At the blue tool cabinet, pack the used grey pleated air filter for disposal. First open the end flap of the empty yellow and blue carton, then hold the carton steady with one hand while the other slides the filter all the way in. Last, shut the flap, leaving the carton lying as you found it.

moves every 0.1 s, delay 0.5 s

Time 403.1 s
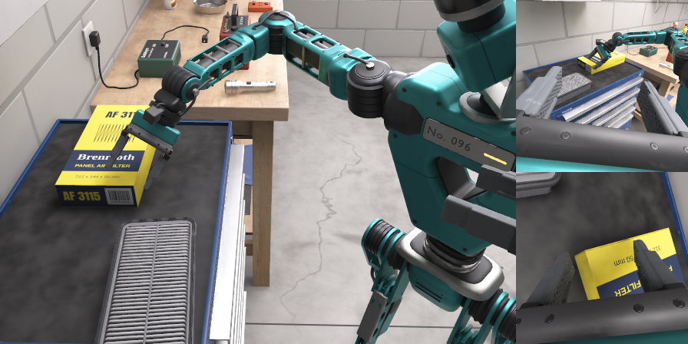C537 R434660451449572454415449514071e512613531 L559593361425507566566515573094e619661327

R498513500502501511500
R498512500501503509500
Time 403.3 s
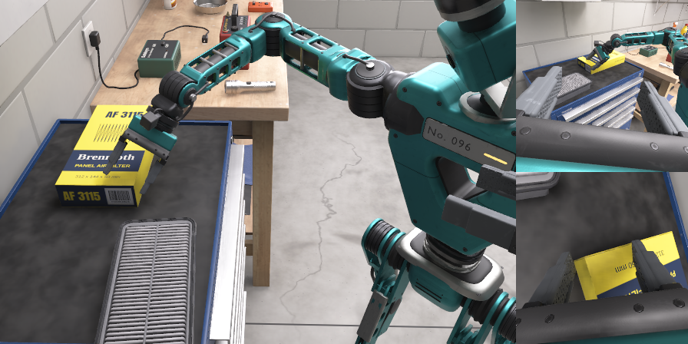C537 R432662449449572453415449514071e509614529 L560593361425507566566515573094e619661327

R499511499499504504500
R498509499497505502500
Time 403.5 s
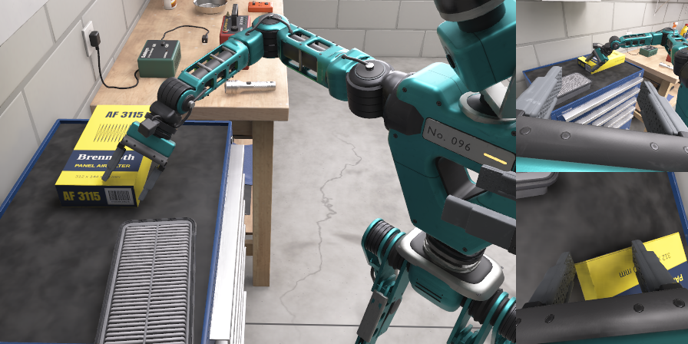C537 R431664449447571453416447515072e509615529 L560593361425507566566515573094e619661327

R498509499497505502500
R497509499497505502495
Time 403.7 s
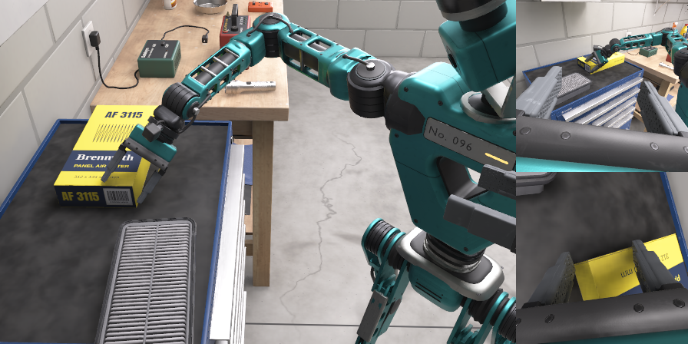C537 R431665448440566454422439515072e509614529 L560593361425507566566515573094e619661327

R497509499497505502500
R497509499497506502500
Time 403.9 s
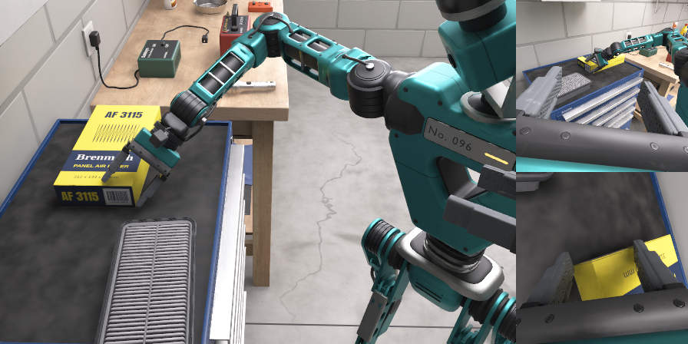C537 R431666448435562456426435517075e510614529 L560593361425507566566515573094e619661327

R498509499497506501500
R498509499496505499500
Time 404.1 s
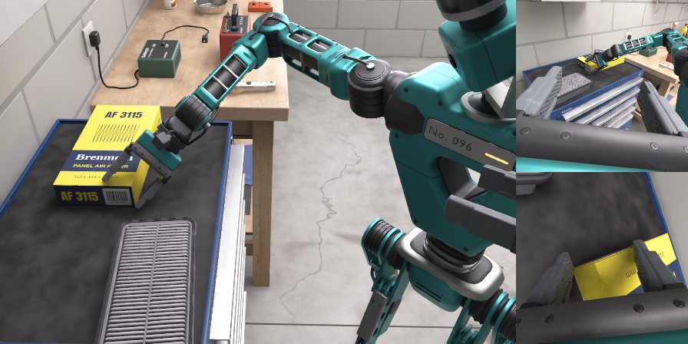C537 R431666448431558456429433521075e510615529 L560593361425507566566515573094e619661327

R499508499495505498500
R499508498494506497500
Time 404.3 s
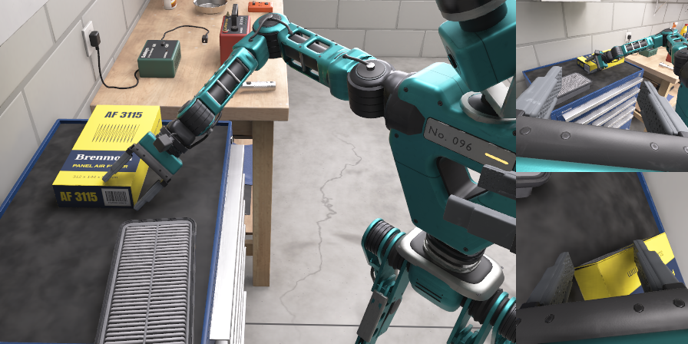C537 R430666447428554457433431526073e509615529 L560593361425507566566515573094e619661327

R499508499494505496500
hold
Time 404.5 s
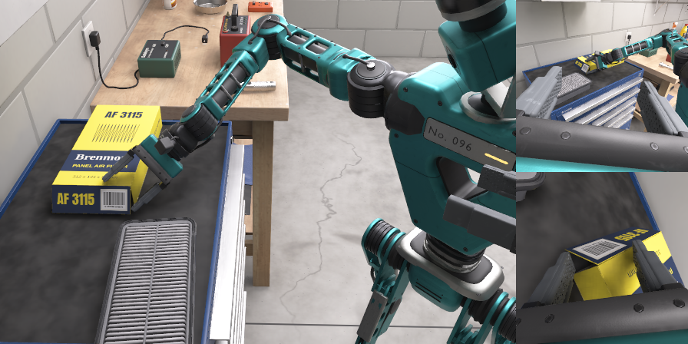C537 R430666447424551459436429530072e509616529 L560593361425507566566515573094e619661327

R500509500
hold
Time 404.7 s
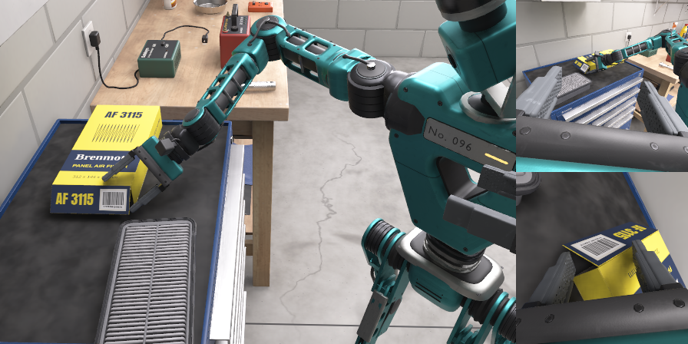C537 R429666447422548460438429535072e508616528 L560593361425507566566515573094e619661327

R499501500500500500500
hold
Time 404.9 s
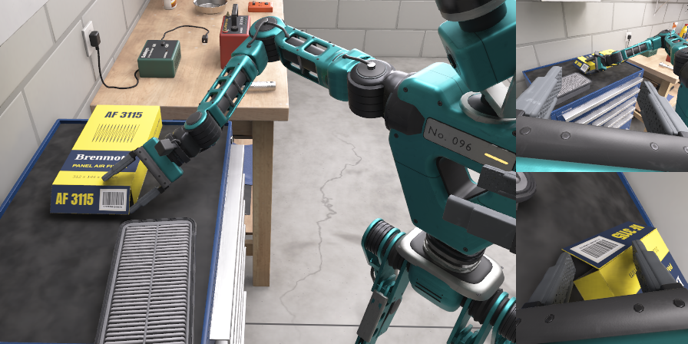C537 R429666446421546461440431540072e508617528 L560593361425507566566515573094e619661327

hold
hold
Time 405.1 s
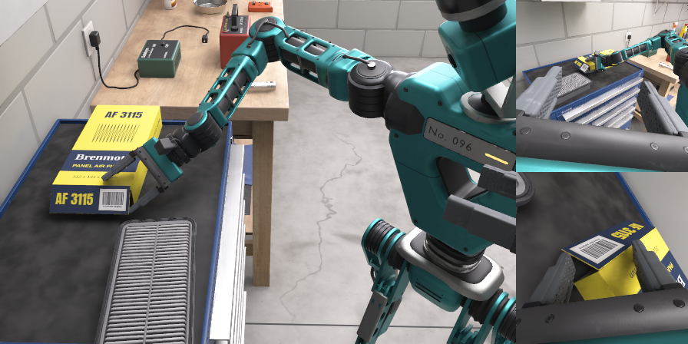C537 R429666446420546461440431541072e508617528 L560593361425507566566515573094e619661327

hold
R498503501499501497486
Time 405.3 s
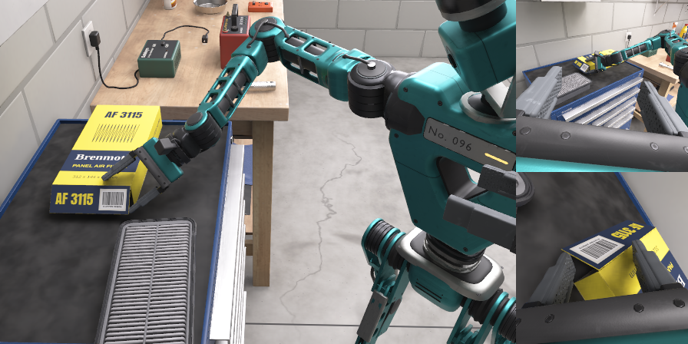C537 R429666446420546461441431541070e508617528 L560593361425507566566515573094e619661327

R497503503499501495500
R497504503
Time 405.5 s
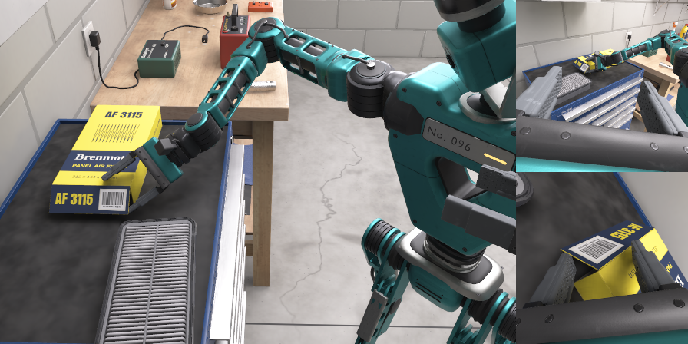C537 R429666446420546461440431541070e508617528 L560593361425507566566515573094e619661327

R499506502499500497500
hold
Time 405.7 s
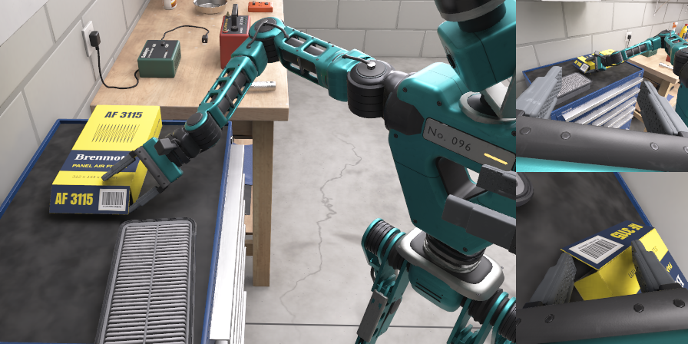C537 R429665446420546461440431541070e508617528 L560593361425507566566515573094e619661327

hold
hold
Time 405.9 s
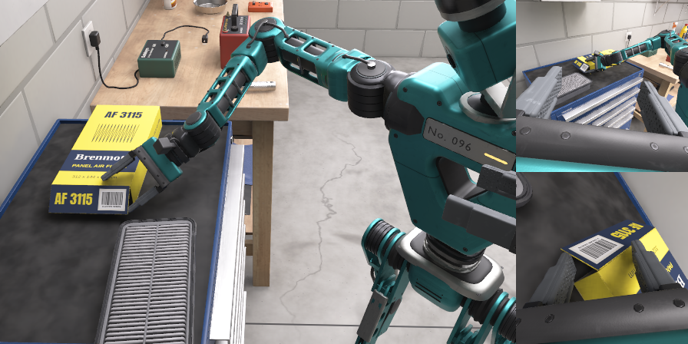C537 R428665446421547461439433542064e508617528 L560593361425507566566515573094e619661327

Le515496494
Le530491488
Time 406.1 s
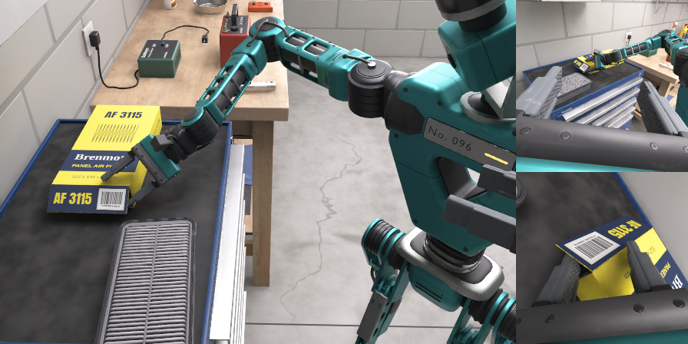C537 R428664447421547461439433542059e508617528 L560593361425507566566515573094e619661327

Le535487487
Le535485489
Le534483491
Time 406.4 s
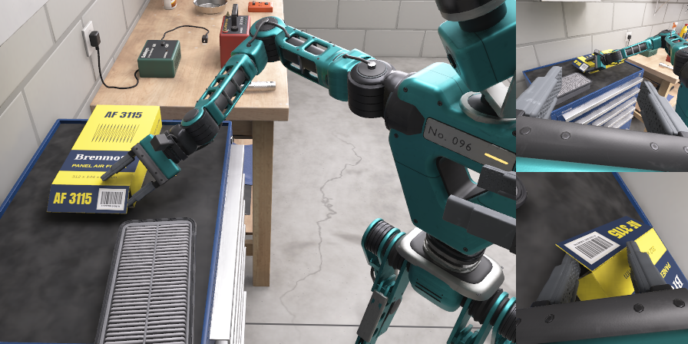C537 R428664447421547461439433542059e508617528 L560593361425507566566515573094e619661327

Le532482492
Le530481493
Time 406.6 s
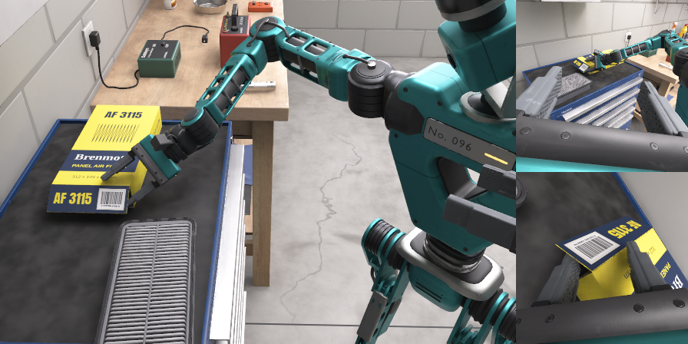C537 R428664447421547460439433542059e508617528 L560593361425507566566515573094e625659324

Le528480495
R501508501500501497535 L499500500500500500460e525479496
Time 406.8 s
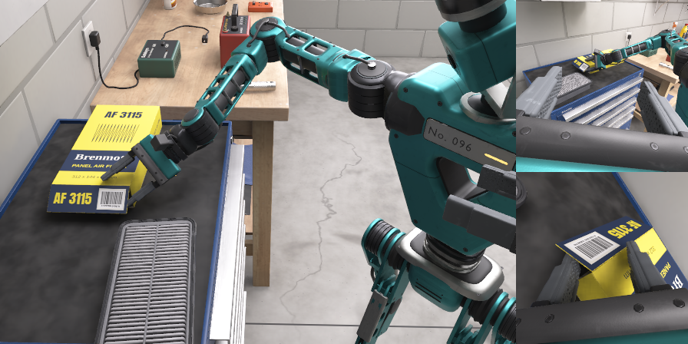C537 R428664447421547461439433542059e508617528 L560593361425507566566515573094e633656322

R500504501 L498495507503504501460e509487497
R500500500 L496487516507509502460
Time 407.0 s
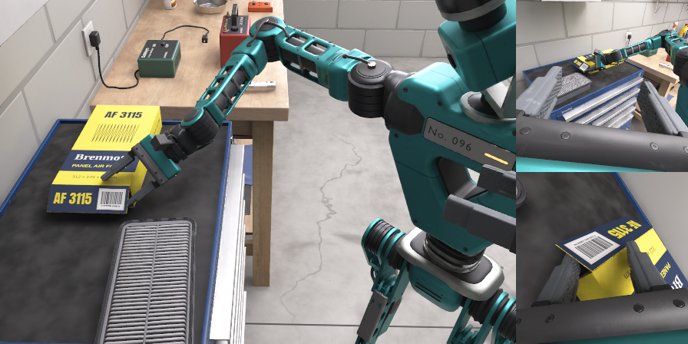C537 R428664447421547461439433542059e508617528 L560593361425507566566515573094e640652320

R499497501500500498500 L495482522509512503460
R500497500 L497481523511513503460
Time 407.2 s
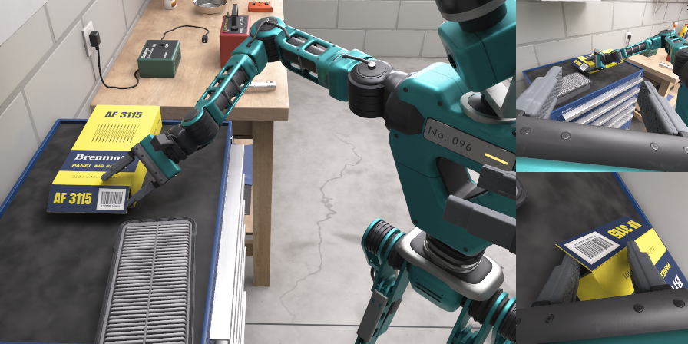C537 R428664447421547461439433542059e508617528 L560593361425507566566515573094e646647318

R495499498 L499480522512513503466
R487501495 L499480521512513502500
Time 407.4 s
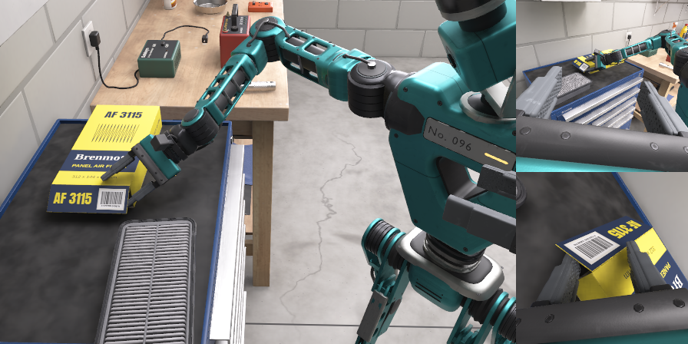C537 R428664447421547461439433542060e508617528 L560593362426507567567515573093e649644318

R487496495499503498500 L499480519512513501500
R494487496498508497500 L500480517513513501500
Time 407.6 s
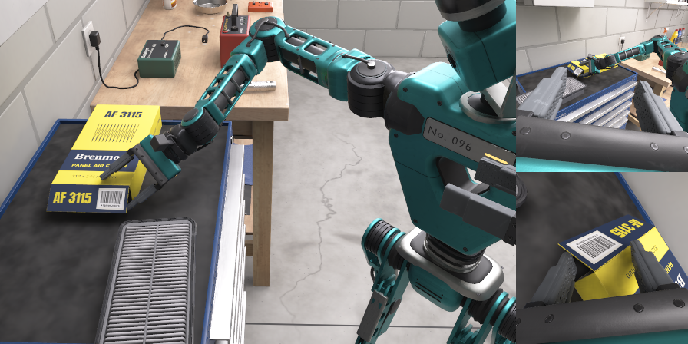C537 R428664447422549461438434542077e508616528 L559590366432501573572511568075e642645317

R500483500497512497500 L500481515513513500500
R503485505496514496500 L499481513513512499500
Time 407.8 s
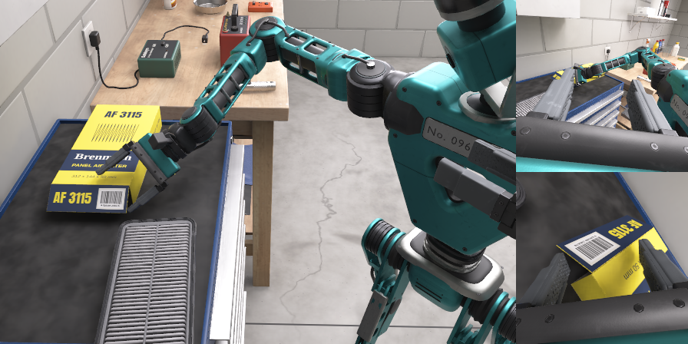C537 R428664447422549461438434542094e507616528 L558585371439493579579507561057e635647317

R504488509495515495500 L498481511514511499500
R504488511495515495500 L497482509515511498500
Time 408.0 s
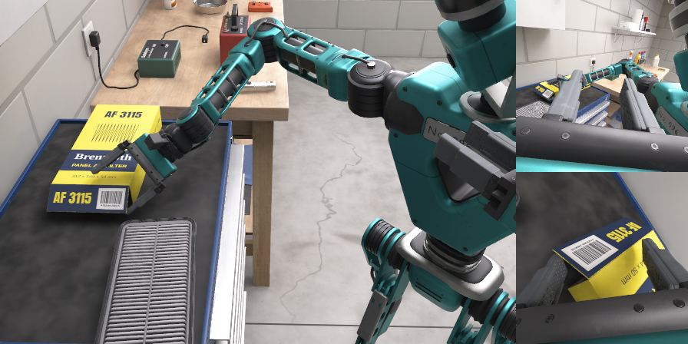C537 R424664445422550461437435543094e505617526 L558581376448485584585503553039e628648318

R504491513495515495500 L495483507515510497500
R504493514495515495500 L493483505515510497500
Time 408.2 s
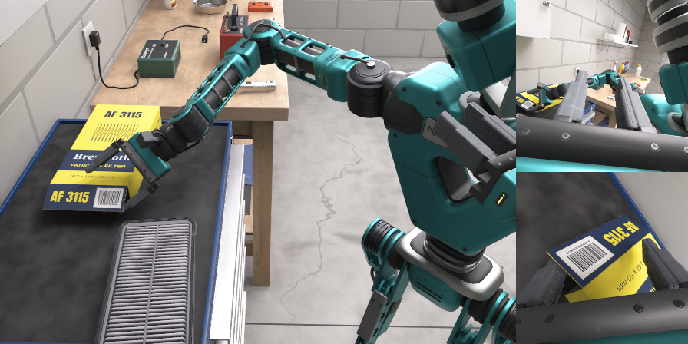C537 R424660445421551466439437549094e504617525 L558576380457476587590498544036e622650320

R504496513495515496500 L491484504515509496500
R503498511495515496500 L488485502515508494500
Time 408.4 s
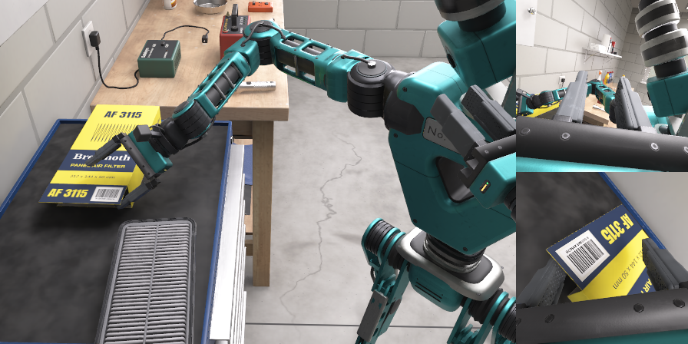C537 R424657447419552474443441557094e504617525 L558572382464468588593493536036e616651322

R503500509496515495500 L485487500515507493500
R503501507496514495500 L482489499515506493500
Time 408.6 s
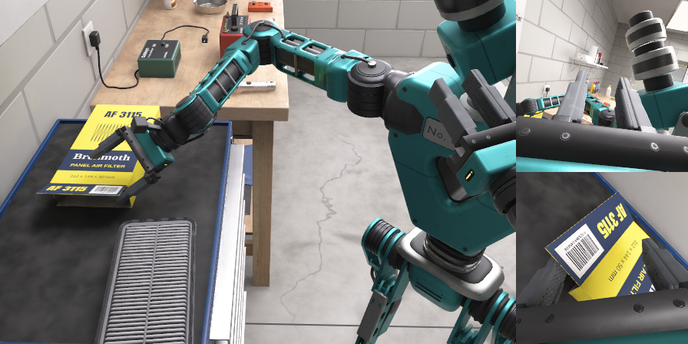C537 R425655449418555481448446566094e504617525 L557568384471458586596488527036e611653324

R508497504497510497500 L479492498515505492500
R515490501 L475494498515503491500
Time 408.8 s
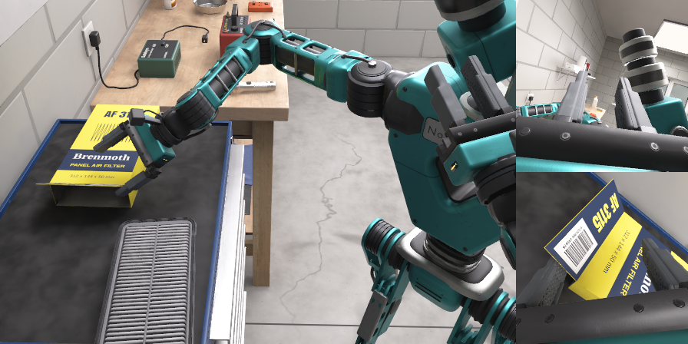C537 R426654452419557488454450574094e504617524 L555564385476449583597483517036e605654327

R517488506497504497500 L472497497515502490500
R514491516494507494500 L470500497514501489500
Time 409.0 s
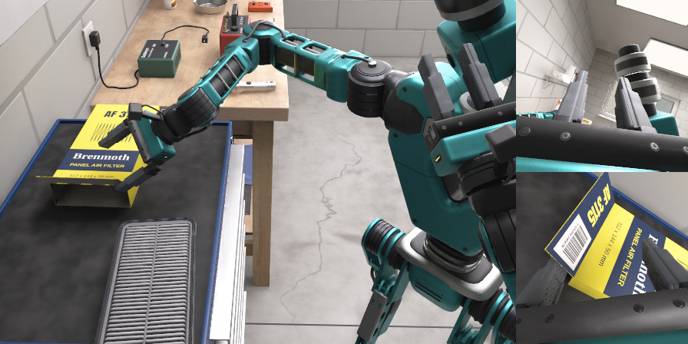C537 R427653454420559495462455580094e503617523 L553561386478441578597476509036e601655330

R509496525491509493500 L467505497513500487500
R504500529490511492500 L465509497512499486500
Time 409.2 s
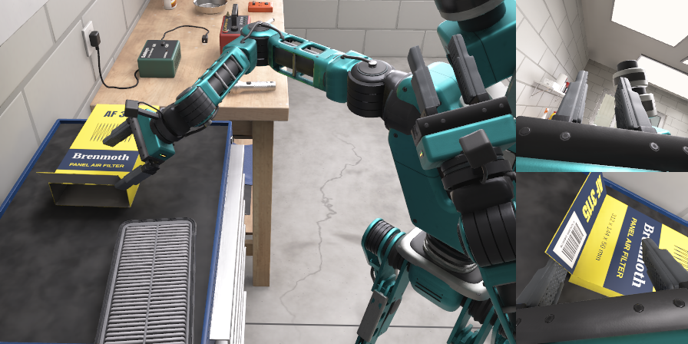C537 R428653456422562501468458585094e502617522 L548559385478434572595470502036e598657333

R499502530490512491500 L463513497510497486500
R494503530490512491500 L461517497509496485500
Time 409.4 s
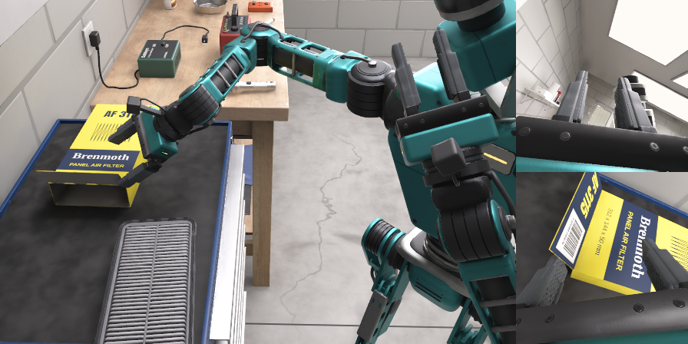C537 R432651456422563502470460586094e503617524 L542557385474428564593463496036e595658336

R484503529490511492500 L462522498508496484500
R472504528490510492500 L464526498506495484500
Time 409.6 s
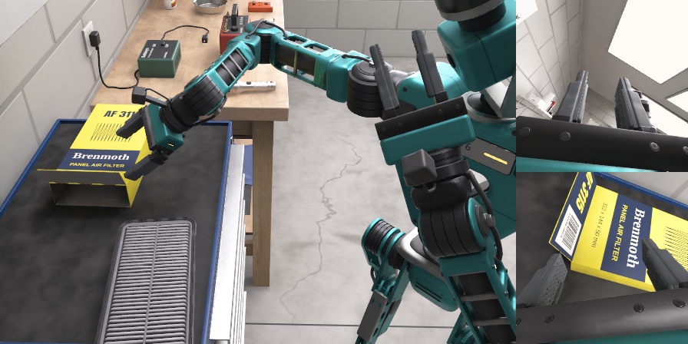C537 R435649460426567504474466590094e507616527 L535558384468424557589456491036e594659338

R465505526491509493500 L464530498505494483500
R464506523493508494500 L466532499504494483500
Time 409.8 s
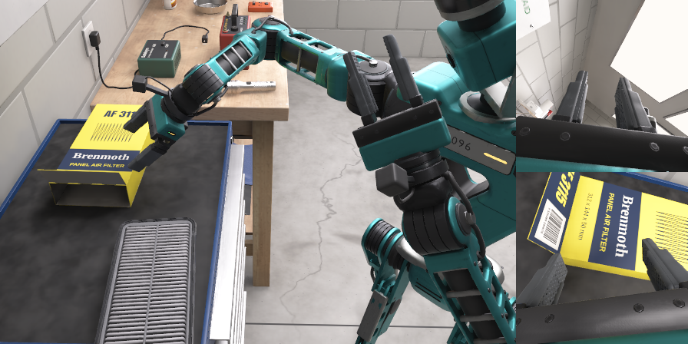C537 R435649467430572504480475595094e510616530 L527560384459423550584447487036e593659339

R470504518495507495500 L469533500502495483500
R478503512496505497500 L471536499501495482500
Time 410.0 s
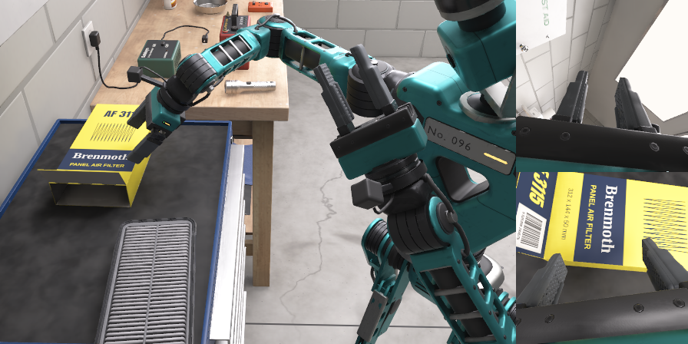C537 R433650474436576504488484598094e512615531 L519564383449426543578439486036e593658338

R487501506498502499500 L473538498501495482500
R495500503 L476540498500495482500
